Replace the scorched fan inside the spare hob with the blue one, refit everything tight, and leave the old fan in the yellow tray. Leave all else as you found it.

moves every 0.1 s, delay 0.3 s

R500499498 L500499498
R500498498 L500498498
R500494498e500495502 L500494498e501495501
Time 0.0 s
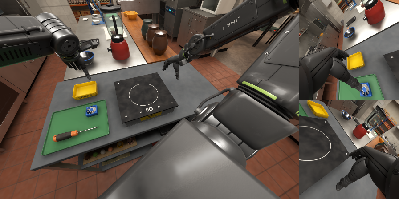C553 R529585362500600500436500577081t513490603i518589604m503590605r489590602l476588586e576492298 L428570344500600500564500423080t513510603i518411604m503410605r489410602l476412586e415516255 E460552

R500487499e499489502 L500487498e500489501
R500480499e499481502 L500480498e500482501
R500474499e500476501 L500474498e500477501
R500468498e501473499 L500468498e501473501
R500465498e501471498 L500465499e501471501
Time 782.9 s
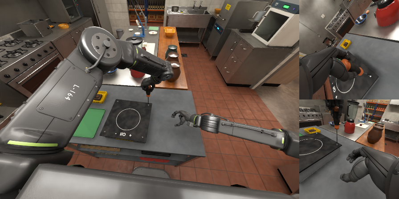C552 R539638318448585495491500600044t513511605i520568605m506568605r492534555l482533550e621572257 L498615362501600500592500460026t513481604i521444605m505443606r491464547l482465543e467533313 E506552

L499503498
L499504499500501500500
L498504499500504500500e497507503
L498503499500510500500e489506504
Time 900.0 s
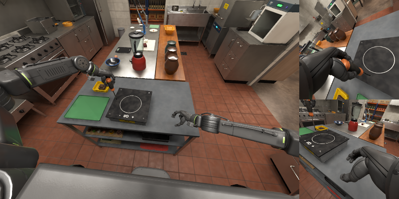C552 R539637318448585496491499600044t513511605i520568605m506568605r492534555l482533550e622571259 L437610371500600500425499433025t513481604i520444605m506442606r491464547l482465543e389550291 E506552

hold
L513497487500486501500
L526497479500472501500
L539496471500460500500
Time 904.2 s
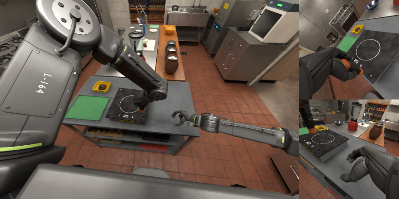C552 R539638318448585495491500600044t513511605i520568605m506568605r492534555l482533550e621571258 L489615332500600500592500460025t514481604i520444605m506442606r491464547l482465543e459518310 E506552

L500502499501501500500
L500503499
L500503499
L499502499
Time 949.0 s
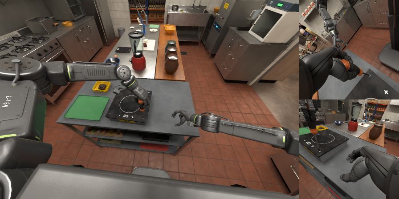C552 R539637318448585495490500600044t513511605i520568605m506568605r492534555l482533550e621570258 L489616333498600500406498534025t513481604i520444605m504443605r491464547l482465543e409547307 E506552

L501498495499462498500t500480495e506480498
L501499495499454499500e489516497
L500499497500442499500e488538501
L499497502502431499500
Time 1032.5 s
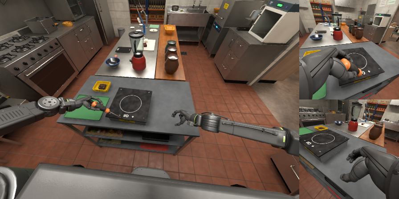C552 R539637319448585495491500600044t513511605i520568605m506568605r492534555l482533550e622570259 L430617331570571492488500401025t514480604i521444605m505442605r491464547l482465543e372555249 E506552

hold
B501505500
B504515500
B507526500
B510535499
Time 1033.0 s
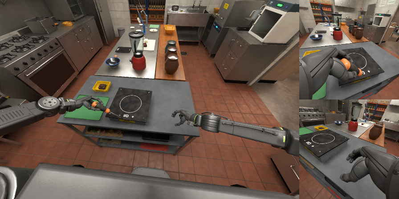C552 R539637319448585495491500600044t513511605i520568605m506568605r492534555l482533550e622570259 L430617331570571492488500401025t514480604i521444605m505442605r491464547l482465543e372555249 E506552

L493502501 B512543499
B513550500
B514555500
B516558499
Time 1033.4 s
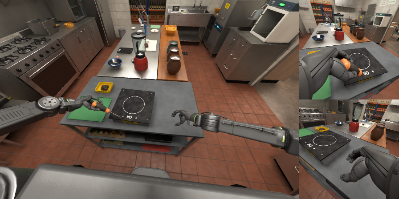C552 R538637319447585495491500600044t513511605i520568605m506568605r492534555l482533550e620570260 L429617331569572492488501401025t514480604i521444605m505442605r491464547l482465543e370555250 E506552

B516560499
B516559499
B515556499
B514551499
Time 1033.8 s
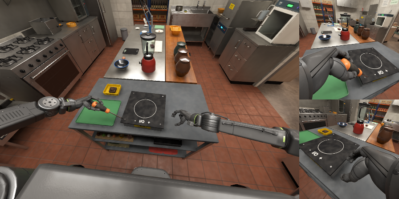C552 R539637319448585495490500600044t513511605i520568605m506568605r492534555l482533550e622570259 L430617331569571492488501401025t514480604i521444605m505442605r491464547l482465543e372555249 E506552

B512545500
L504498497500500500500 B510537500
B507528500
B505518500
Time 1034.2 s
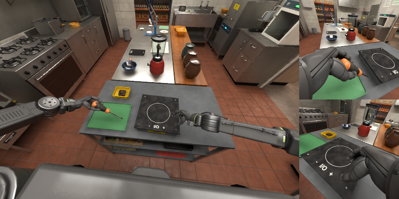C552 R540637318448585495491500600044t513511605i520568605m506568605r492534555l482533550e623570258 L430617330570571492488500401025t514480604i521444605m505442605r491464547l482465543e373555248 E506551

L503497498 B502508500
hold
hold
hold
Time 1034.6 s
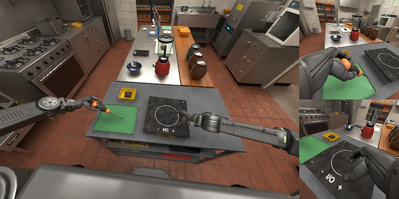C552 R540637318448585495491500600044t513511605i520568605m506568605r492534555l482533550e624570258 L431617330570571492488500401025t514480604i521444605m505442605r491464547l482465543e373555248 E506551

hold
hold
hold
hold
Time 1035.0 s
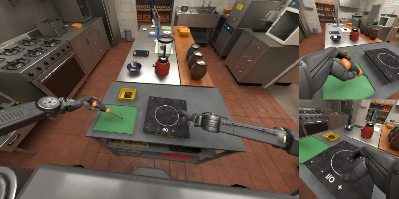C552 R539637319448585495491500600044t513511605i520568605m506568605r492534555l482533550e621570259 L430617331570571492488500401025t514480604i521444605m505442605r491464547l482465543e371555249 E506552

Re500501500 Le500495503
hold
Re500501500 Le500492506
hold
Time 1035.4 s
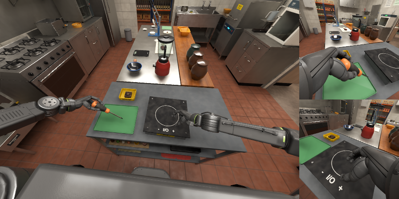C552 R539637319448585495491500600044t513511605i520568605m506568605r492534555l482533550e622570259 L430617331570571492488500401025t514480604i521444605m505442605r491464547l482465543e372555248 E506551

hold
Re501500500 Le500494504
hold
Re500501500 Lt501480494m500511496e501492505
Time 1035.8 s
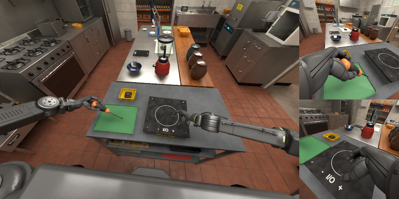C552 R539637319448585495491500600044t513511605i520568605m506568605r492534555l482533550e622571259 L430617331570571492488500401025t514480604i521444605m505442605r491464547l482465543e372553250 E506552

hold
Re500500500 Le501493505
L501501499
L501515499
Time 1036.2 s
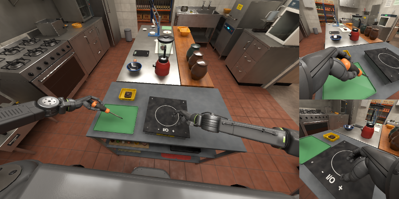C552 R539637319448585495491500600044t513511605i520568605m506568605r492534555l482533550e622571258 L430617331570571492488500401025t514480604i521444605m505442605r491464547l482465543e372551251 E506552

L500532499
L500546499
L500553499e504534513
L500554498500499500500e506543508
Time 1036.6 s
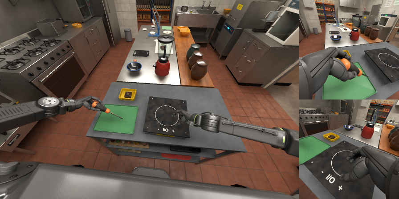C552 R539637319448585495491500600044t513511605i520568605m506568605r492534555l482533550e622571258 L430618331570571492488500401025t513480604i521444605m506442605r491464547l482465543e372550252 E506551

L500552497e507547500
L498545497e508545496
L497538497e508539494
L494531498e508533494
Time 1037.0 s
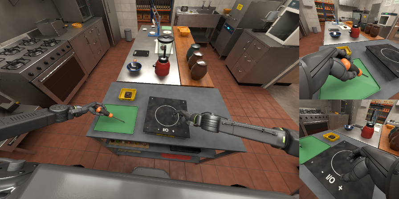C552 R539637319448585495491500600044t513511605i520568605m506568605r492534555l482533550e622571258 L430634331570571491487500401025t513480604i521444605m506442605r491464547l482465543e373560256 E506552

L491528499e508529494
R501500499 L487525500e509528494
L485525500e510528494
L484525500e511528495
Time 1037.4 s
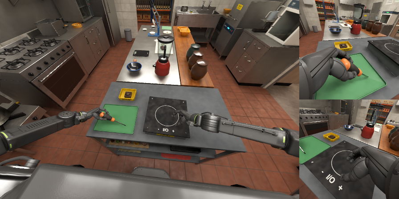C552 R539637319448585495491500600044t513511605i520568605m506568605r492534555l482533550e622571258 L429647331570571492488500401025t513480604i521444605m506442605r491464547l482465543e376573255 E506551

L485527500e513529496
L487528500e515530497
L488529500t495481495i497510498
L490527500
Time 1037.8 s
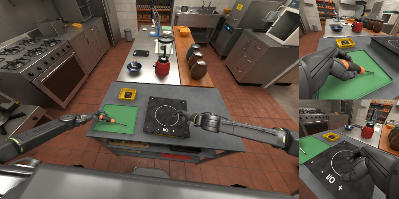C552 R539637319448585495491500600044t513511605i520568605m506568605r492534555l482533550e622571258 L424655331571570492489500401025t516480604i521443605m506442606r491464547l482465543e379582253 E506551

L492524500t493480494
L495521499
L496517499
L497515499
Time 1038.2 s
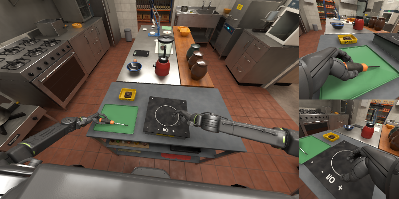C552 R539637319448585495491500600044t513511605i520568605m506568605r492534555l482533550e622571258 L420664332571570492488500401025t518481605i521443606m506444605r491464546l482465542e384592252 E506551

L498514499
L499510499t493485496i499505499m499506498
hold
Lt493485496
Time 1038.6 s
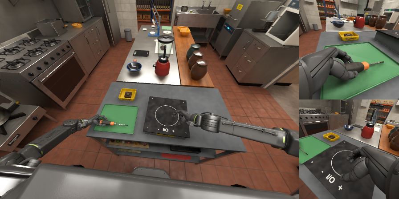C552 R539637319448585495491500600044t513511605i520568605m506568605r492534555l482533550e622571258 L418670332571570492489500401025t517481605i521443606m506444605r491463546l482465542e387597253 E506552

hold
hold
hold
L500500500
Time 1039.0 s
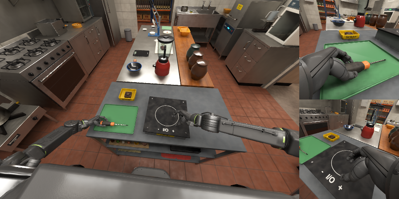C552 R539637319448585495491500600044t513511605i520568605m506568605r492534555l482533550e622571258 L418673332571570492489500401026t516482605i521443606m505443606r491464547l482465542e389599254 E506551

L500501500
L499501500
hold
hold
hold
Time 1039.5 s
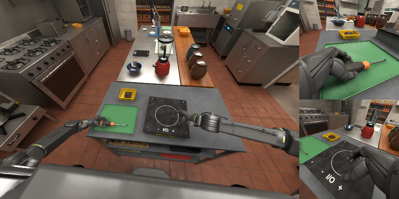C552 R539637319448585495491500600044t513511605i520568605m506568605r492534555l482533550e622571258 L418673332571570492489500401026t515482605i521443606m505443606r491464547l482465542e389599254 E506552

Lt495488497i499504499m500506498
Lt498495499i500502500m500502499
Lt500501500i500499500m500499500
Lm500499500
Lt500502500i500498500m500498500
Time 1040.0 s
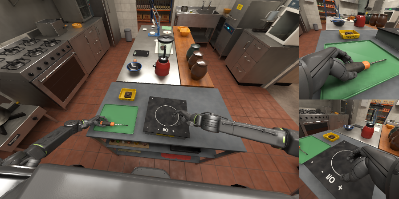C552 R539637319448585495491500600044t513511605i520568605m506568605r492534555l482533550e622571258 L418673332570571492489500401026t514482605i521443606m505443606r491464546l482465542e389599254 E506552

L501499499t500502500i500497500m500498500
Lt500505500i500494500m500494500r500500501l500500501
Lt499509499i499489499m500490499r500500503l500501503
Lt499507499m500490499r500503504l501502503
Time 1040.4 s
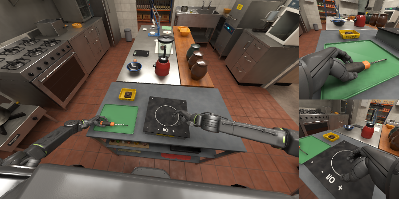C552 R539637319448585495491500600044t513511605i520568605m506568605r492534555l482533550e622571258 L418673332570571492489500401030t514484605i521441606m505441606r491464547l482465542e389599254 E506551

Lt499504500r500501504l500501503
hold
Lr500502503l500500502
Lr500502503
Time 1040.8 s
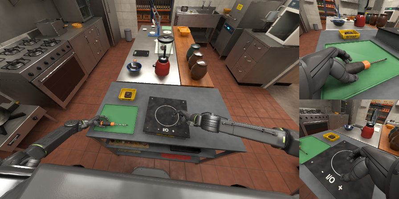C552 R539637319448585495491500600044t513511605i520568605m506568605r492534555l482533550e622571258 L418673332570571492489500401047t514491604i520432605m506432605r491465549l482466545e389599254 E506552

Lr500501503
Ll500500501
Ll500500501
Lr500499501l500500501
Ll501500501
Ll501500501
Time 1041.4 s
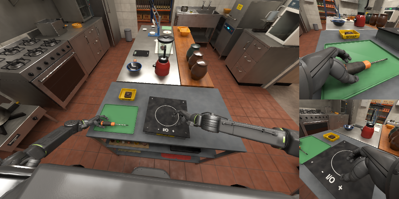C552 R539637319448585495491500600044t513511605i520568605m506568605r492534555l482533550e622571258 L418673332570571492489500401050t513492605i520430605m506429605r492467555l481467548e389599254 E506552

hold
Ll500500501
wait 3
L495490500
L489481501
L485472501
L484467501
L486459501
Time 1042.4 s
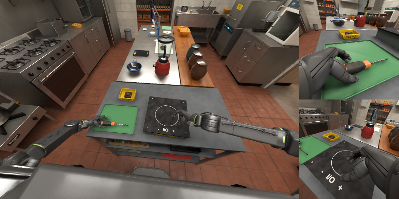C552 R539637319448585495491500600044t513511605i520568605m506568605r492534555l482533550e622571258 L418673332570571492489500401050t513492605i520430605m506429605r492466555l482467550e389598254 E506552

L488452501e481470491
L491446500e480466489
L492442500e481463489
L494440500e483463489
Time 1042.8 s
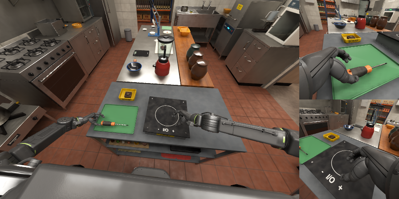C552 R539637319448585495491500600044t513511605i520568605m506568605r492534555l482533550e622571258 L413663333570571492489500401050t513492605i520430605m506429605r492466555l482467550e384591253 E506552

L495442500e486467490
L497457499e491478492
L499475499
hold
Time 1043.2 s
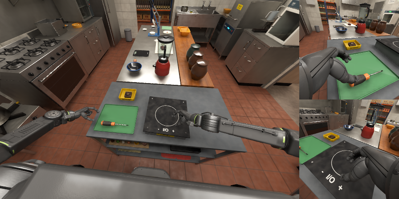C552 R539637319448585495491500600044t513511605i520568605m506568605r492534555l482533550e622571258 L409646333570571493489500401050t513492605i520430605m506429605r492466555l482467550e377580249 E506552

hold
hold
hold
hold
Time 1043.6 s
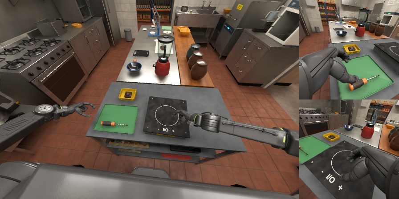C552 R539637319448585495491500600044t513511605i520568605m506568605r492534555l482533550e622571258 L408635334570571492489500401050t513492605i520430605m506429605r492466555l482467550e375573247 E506552

hold
hold
hold
hold
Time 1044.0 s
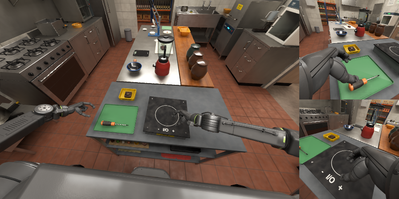C552 R539637319448585495491500600044t513511605i520568605m506568605r492534555l482533550e622571258 L408635333570571492489500401050t513492605i520430605m506429605r492466555l482467550e375574247 E506551

hold
hold
hold
hold
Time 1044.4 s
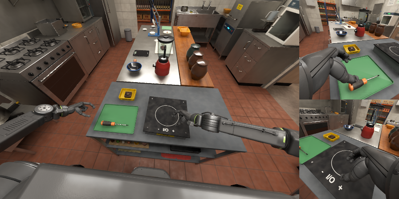C552 R539637319448585495491500600044t513511605i520568605m506568605r492534555l482533550e622571258 L408635333570571492489500401050t513492605i520430605m506429605r492466555l482467550e375574247 E506552

done
